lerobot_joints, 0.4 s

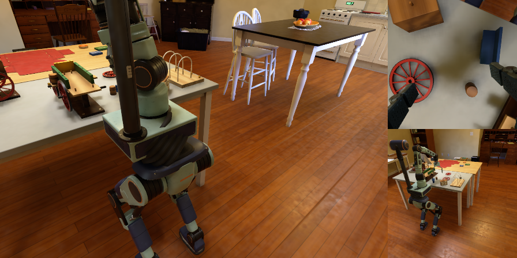R joints -33 16 -42 112 0 66 -48, 394 -68 951, -20 -16 -97, -64 77 0, 128. Torso joints 271. Base. Camera -663 397 1320, 63 -56 -54, -65 -76 3
{"j1.pos": -33.0, "j2.pos": 16.0, "j3.pos": -41.7, "j4.pos": 111.7, "j5.pos": -0.5, "j6.pos": 66.4, "j7.pos": -48.1, "grip.pos": 93, "t1.pos": 271.0, "forward.pos": 0.0, "left.pos": 0.0, "turn_left.pos": 0.0}

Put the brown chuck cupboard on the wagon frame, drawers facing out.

{"j1.pos": -33.0, "j2.pos": 15.9, "j3.pos": -41.7, "j4.pos": 111.7, "j5.pos": -0.5, "j6.pos": 66.4, "j7.pos": -48.2, "grip.pos": 93, "t1.pos": 271.0, "forward.pos": -24.2, "left.pos": -35.6, "turn_left.pos": 0.0}
